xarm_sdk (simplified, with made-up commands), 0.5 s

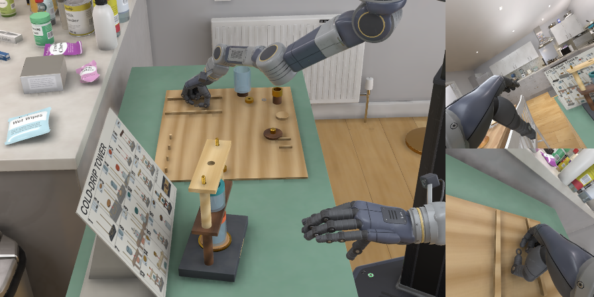R -17 -825 3, 0 0 -100, 0 -100 0, 10, tips 17 29 106, 18 64 107, 6 44 75, -10 40 66, -21 39 60. L 712 -67 289, 26 -68 -69, -43 56 -71, 96, tips 15 12 123, 21 -106 124, 4 -106 125, -13 -107 122, -28 -104 102. Base. Camera 1501 203 1013, -72 -44 -54, -50 86 -3
right.set_servo_cartesian([-16.5, -825.4, 3.5, 179.7, 0.2, 0.0])
right.set_gripper_position(84)
right.move_thumb(17.4, 29.3, 106.2)
right.move_index(17.7, 64.2, 107.4)
right.move_middle(6.4, 43.5, 74.6)
right.move_ring(-10.0, 40.2, 66.5)
right.move_little(-20.9, 39.4, 59.7)
left.set_servo_cartesian([711.6, -66.7, 288.6, -134.3, -8.6, -151.0])
left.set_gripper_position(850)
left.move_thumb(15.1, 12.0, 123.1)
left.move_index(21.1, -105.7, 124.2)
left.move_middle(4.0, -106.2, 125.3)
left.move_ring(-12.5, -106.9, 121.5)
left.move_little(-28.1, -104.4, 102.2)
base.move(0.0, 0.0, 0.0)

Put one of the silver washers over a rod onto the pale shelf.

right.set_servo_cartesian([-15.3, -824.1, 1.3, 180.0, 0.1, 0.1])
right.set_gripper_position(15)
right.move_thumb(17.5, 34.3, 106.1)
right.move_index(18.1, 56.7, 108.1)
right.move_middle(6.3, 43.5, 74.7)
right.move_ring(-10.1, 40.2, 66.6)
right.move_little(-20.9, 39.5, 59.0)
left.set_servo_cartesian([711.5, -67.0, 288.8, -134.3, -8.6, -151.0])
base.move(0.1, 0.1, 0.0)
